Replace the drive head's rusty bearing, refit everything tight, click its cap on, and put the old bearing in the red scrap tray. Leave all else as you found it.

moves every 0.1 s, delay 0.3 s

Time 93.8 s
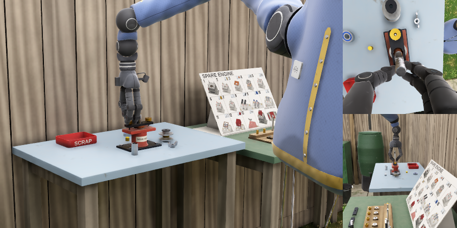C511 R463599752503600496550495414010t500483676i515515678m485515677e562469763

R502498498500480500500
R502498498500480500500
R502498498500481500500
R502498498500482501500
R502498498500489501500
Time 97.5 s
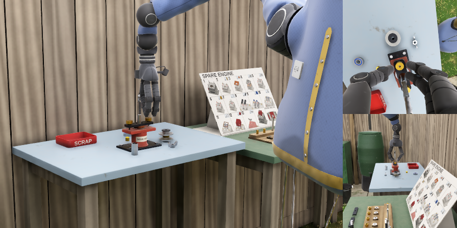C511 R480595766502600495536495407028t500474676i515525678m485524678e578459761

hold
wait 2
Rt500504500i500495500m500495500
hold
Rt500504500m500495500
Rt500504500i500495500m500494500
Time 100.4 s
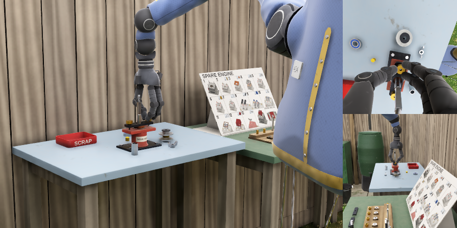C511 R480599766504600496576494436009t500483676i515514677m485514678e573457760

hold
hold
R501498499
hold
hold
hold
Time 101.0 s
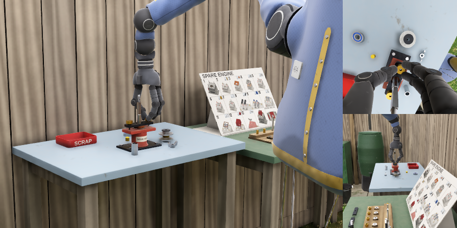C511 R480599766504600497584495445009t500483676i515513677m485514678e571456759

Rt500524488i500482492
hold
Rm500480491
Rt500510495i500489495m500488494
Rt500495501i500503499m500502499
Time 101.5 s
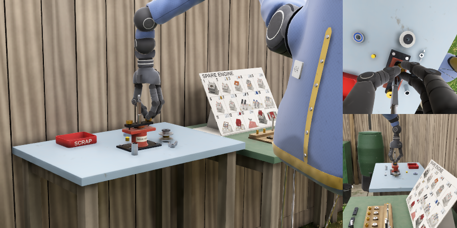C511 R480598766504600497583495445000t500491673i515511677m485512677e571455759

Rt500485504i500512501m500511501
Rt500482504i500514501m500513501
Rt500480506i500513502m500514502
Rt500481505i500505501m500506501
Rt500495501m500501500
R502496499t500497499i500504500m500504500
R503489499501502502500t500491499i500513500m500512500
R505484499503504505500t500486500i500517500m500517500
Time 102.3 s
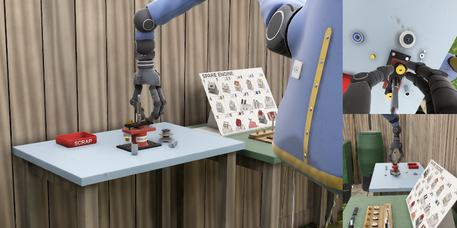C511 R480599766505600497583494445032t500471677i515525678m485526678e571456759

R510486499507508510500
R515494498511511514500t500494500
R517507498514513517500
R516518498515514517500
R512520498511511512500
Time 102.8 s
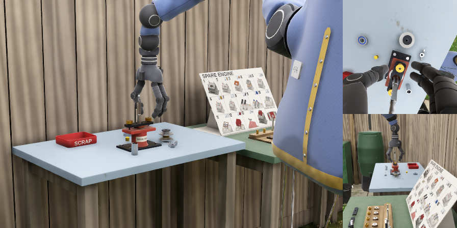C511 R482595767497600502580504440059t500458677i515540678m485540678e579451757

R507516498507507507500
R503510499504503504500
R503505498502501502500
R502501498
hold
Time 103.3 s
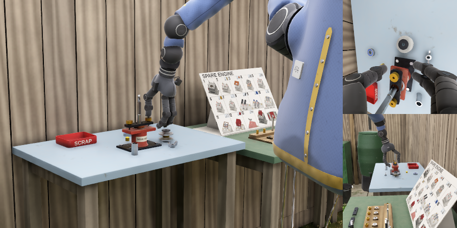C511 R487602767477594526562535429064t500456677i515542678m485543678e590451758

hold
hold
hold
R509499490
R515499482500501500500
R504498487
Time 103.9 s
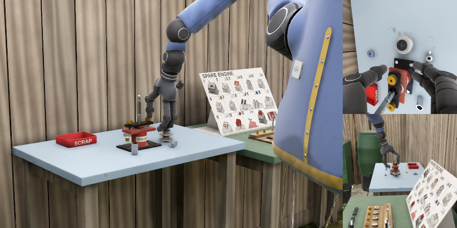C511 R488604767475593528560537429064t500456677i515542678m485543678e591452758

R487498497
R479500494
R478499483
R487498474
R496498474t500506499
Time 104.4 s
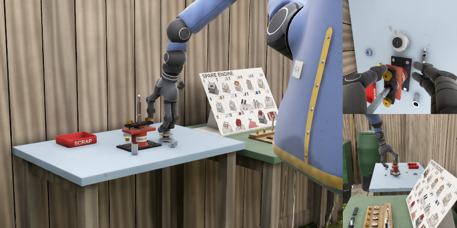C511 R488604762476593529559537429065t500455677i515542678m485543678e590452758

R494498492t500508499
R490498514t500508499
R506499530t500502500
R527499533t500499500e525489495
R533497512
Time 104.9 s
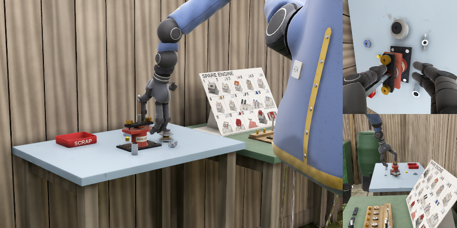C511 R481604756476593529560537429064t500456676i515542678m485543678e583456760

R525497489
R504498486
R486499496
R479501494
R478500483
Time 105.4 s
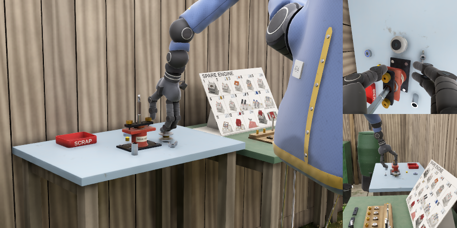C511 R491604762475593528560538429064t500457676i515542678m485543678e592451757

R487499474t500503500
R496498474t500506500
R494498492t500508500
R490498514t500508500
R506499530t500503500
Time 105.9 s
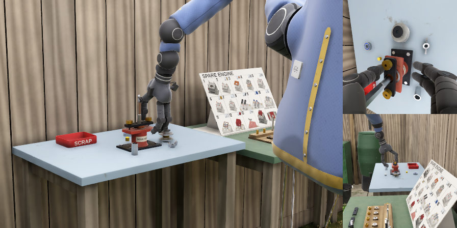C511 R483604756476593528559537429070t500450677i515542678m485543678e585455760

R527499532t500499500
R533497512
R524497488
R504498487
R487499496
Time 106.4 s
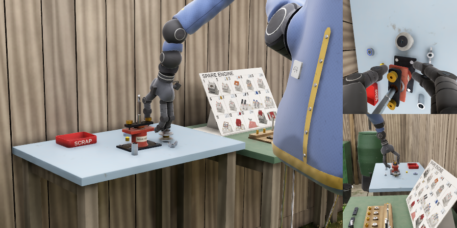C511 R487604766476593528560537429063t500457677i515542678m485543678e588453759

R479500494
R478500483
R488499474e485514506
R496498474t500506499e491511505
R494498492t500508499
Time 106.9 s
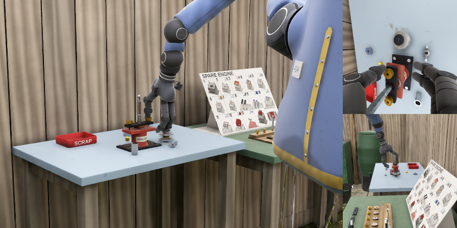C511 R486604761476593528559537428068t500452677i515542678m485543678e588452758

R490498514t500508499
R506499530t500503500
R525499535t500499500
R524497523
hold
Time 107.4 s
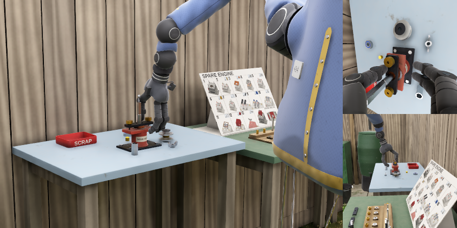C511 R480604759476593528560537429062t500458676i515542678m485543678e583456760

R501498499
hold
hold
R501499499
hold
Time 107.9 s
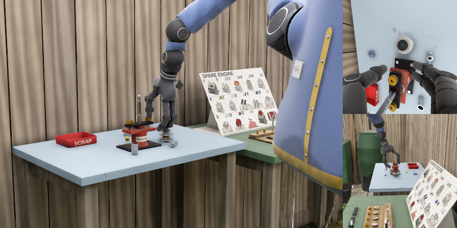C511 R488604767476593528560537429064t500456676i515542678m485543678e590452758

R501499499
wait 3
R510499488
R516498479
R504498486
R488498497
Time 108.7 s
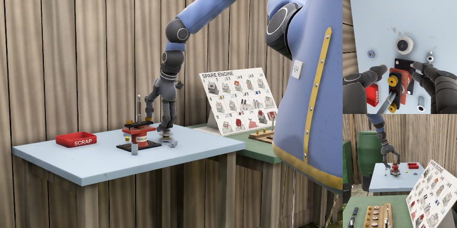C511 R488604767476593528560537429064t500456676i515542678m485543678e590452758

R479500494
R478499483
R487499475t500503500
R497498474t500506500
R494498492t500508500
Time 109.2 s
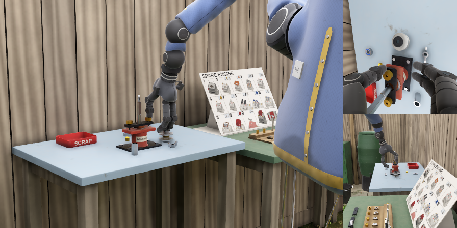C511 R487604762476593529559537429067t500453677i515542678m485543678e588453758

R490498514t500508500
R505499531t500504500
R527499533t500499500e525489495
R533497512
R525497488
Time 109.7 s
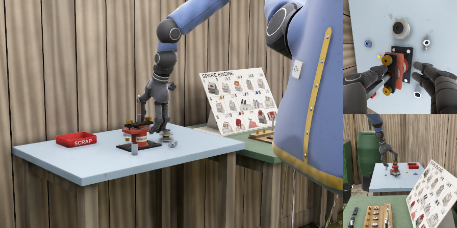C511 R480604757476593529560537429063t500457677i515542678m485543678e582456760

R505498487
R487499496
R478500494
R478500483
R488499474t500503499
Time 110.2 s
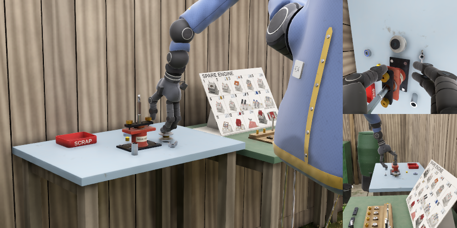C511 R491604762475593529560538429063t500457677i515542678m485543678e591451757

R497498474t500506499
R494498492t500508499
R489498514t500508499
R505499530t500503500
R527499533t500499500
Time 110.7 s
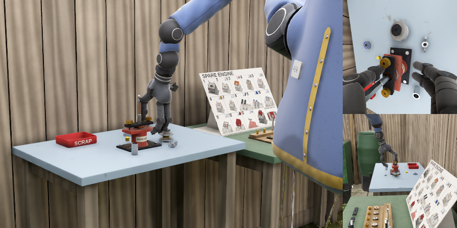C511 R483604755476593528560537429069t500451677i515542678m485543678e584455760

R534497512
R525497488
R504498487
R487499496
R479500493
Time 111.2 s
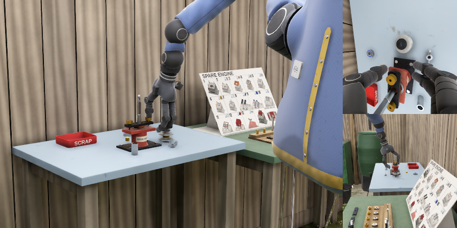C511 R489604765476593528560537429063t500457676i515542678m485543678e590451757

R478500483
R487499475
R496498474t500507500e491511505
R494498492t500509500
R490498514t500508500
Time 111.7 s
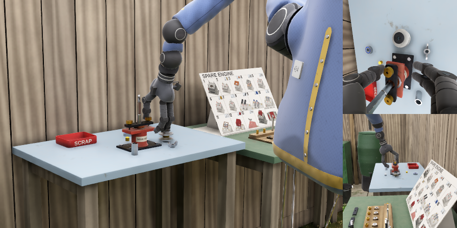C511 R484604760476593528559537428070t500451677i515542678m485543678e586453759

R505499530t500503500
R525499534t500499500
R525497523
R511497507t500498500
hold
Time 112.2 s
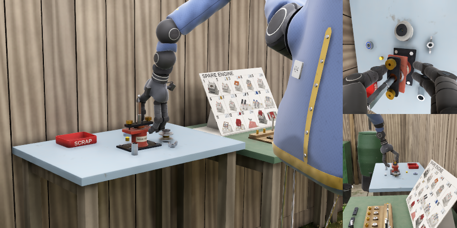C511 R482605761476593528560537429062t500458677i515542678m485543678e584455760

hold
hold
hold
R510498488
R516498479
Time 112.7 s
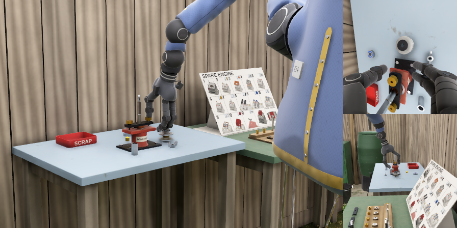C511 R488604767476593528560537429064t500456677i515542678m485543678e590452758

R505498486
R488498497
R479500494
R478499484
R487499474
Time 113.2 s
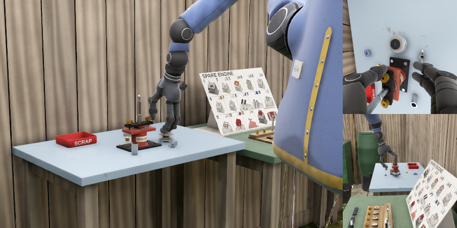C511 R491604762475593529560538429064t500456677i515542678m485543678e590450757

R497498474t500506499
R494498492t500508499
R490498514t500508499
R505499530t500503500
R527499533t500499500
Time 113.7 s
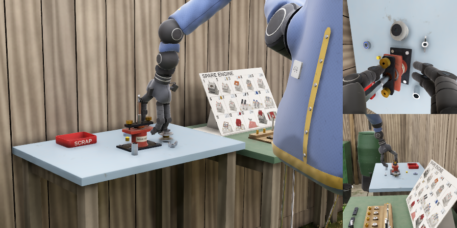C511 R483604755476593528560537429069t500451677i515542678m485543678e583455759

R533497512e525488494
R525497488
R504498487
R487499497
R478500493
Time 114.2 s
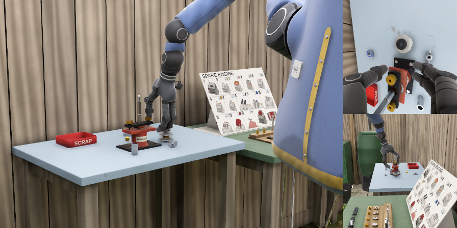C511 R489604765476593528560537429063t500457676i515542678m485543678e590451757

R478500483
R488499474t500503500
R497498474t500506500
R494498492t500508500
R489498514t500508500
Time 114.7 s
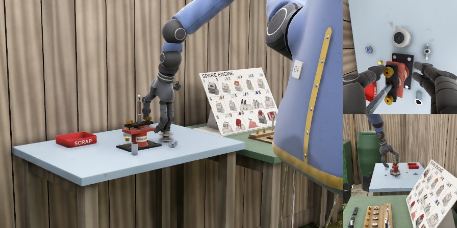C511 R484604760476593528559537428069t500451677i515542678m485543678e586454759

R505499530t500502500
R527499533t500499500
R533497512
R525497488
R505498486
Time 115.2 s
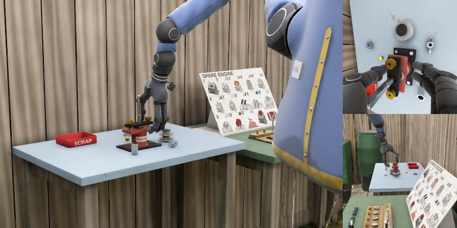C511 R482605761476593528560537429062t500458677i515542678m485543678e584455759

R487499496
R478500494
R478500484
R488499475t500503499
R498498474t500506499e490510504
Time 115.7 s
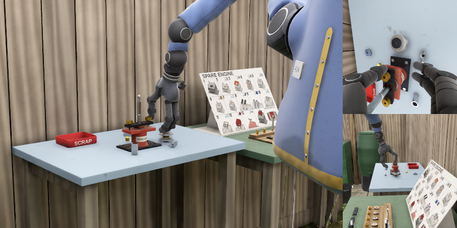C511 R489604762476593529559538429064t500456677i515542678m485543678e589451757

R496498490t500507499e494510505
R490498508t500506499
R489499513t500501500
R493500507t500499500
hold
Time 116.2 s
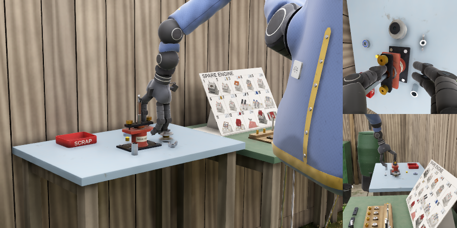C511 R482604754476593529560537429064t500456676i515542678m485543678e583455760

R500497500
hold
hold
hold
R501488499
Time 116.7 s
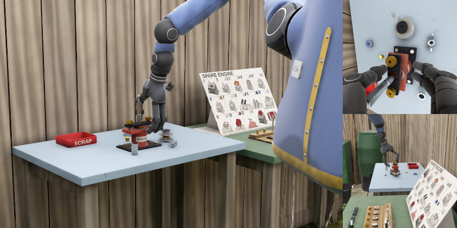C511 R479604758476593528560537429063t500457676i515542678m485543678e582457760

R500476499
R498469497
R495472493
R486484488
R481499484
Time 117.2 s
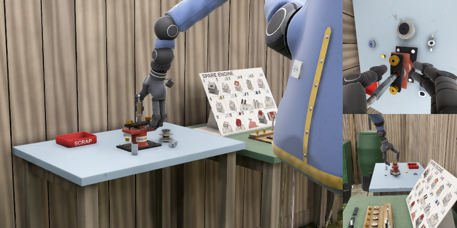C511 R478600759476593528560537429064t500457676i515542678m485543678e584454759

R485515488
R493524494
R499523497
R502516498
R502508499
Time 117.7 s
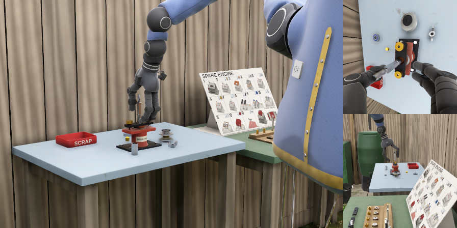C511 R472595753476593528560537429064t500457676i515542678m485543678e579456760

R502504499
Rt500499501
hold
R501499500
hold
